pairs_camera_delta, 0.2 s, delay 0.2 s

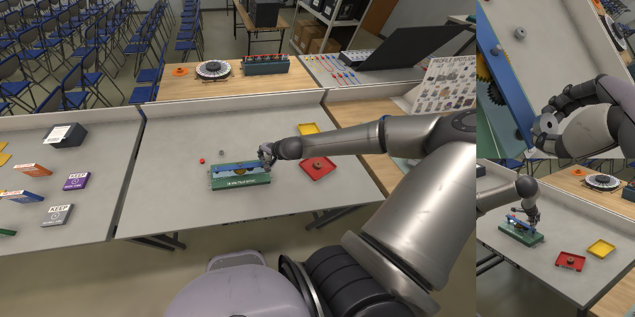R 107 6 653, 0 58 82, -47 -72 51, 18, tips 13 25 104, 20 54 105, 5 55 105, -8 36 47. Base. Head -8 55. Camera 1451, 0 -57 -82

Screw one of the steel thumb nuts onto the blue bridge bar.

position x=+1 y=+3 z=+3 grip=-15 thumb thumb_x=+0 thumb_y=+16 thumb_z=-5 index index_x=-1 index_y=-9 index_z=-3 middle middle_x=-1 middle_y=-8 middle_z=-3 ring ring_x=+0 ring_y=+0 ring_z=+0 | head pan=+0.1 tilt=-0.1
